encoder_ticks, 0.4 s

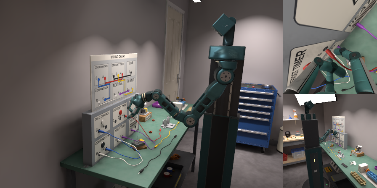R joints 75 25 106 -6 -58 -166, 227 -566 1045, 18 -53 -83, -2 84 -54, 32, tips 0 30 107, 19 11 153, -19 11 152. Torso joints 711. Base. Camera 1483 82 1504, -89 -40 -21, -41 91 3
2901,2337,3254,1976,1385,154,32,0,30,107,19,11,153,-19,11,152,711,0,0,2048

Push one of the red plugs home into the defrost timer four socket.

2894,2317,3282,1968,1375,160,32,0,29,107,19,11,153,-19,11,152,711,0,0,2048
